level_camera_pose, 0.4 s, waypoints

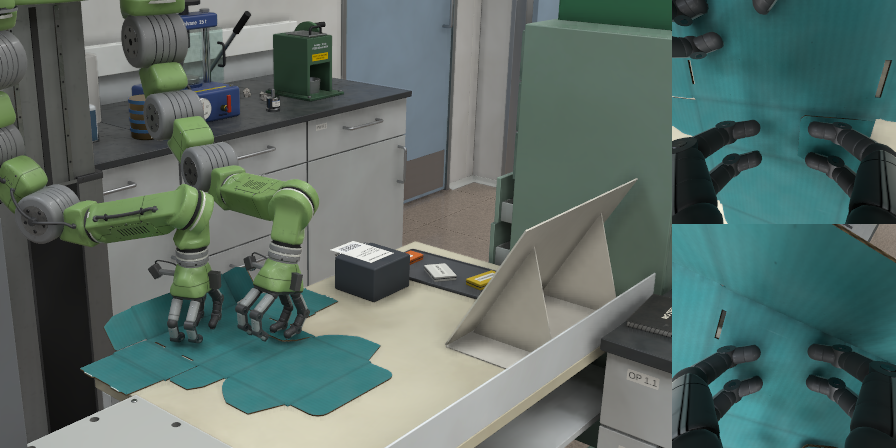R -260 786 1621, 1 100 0, 29 -1 96, 46, tips 19 -30 131, 18 31 131, -18 31 130, -18 -31 130. L -122 770 1579, -19 96 -20, 64 28 72, 46, tips 18 31 130, 18 -31 131, -18 -31 130, -18 31 130. Base. Camera 1607, 0 33 94, 100 0 0
R435697655501600500529499596046t500500500i500500500m500500500r500500500 L469693645481596480564528572046t500500500i500500500m500500500r500500500 B500500500

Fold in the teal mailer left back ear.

R435699655501600500529500596054t500499501i500505504r500500501 L472688648481596480564528572046t500499500i500501500r500501500
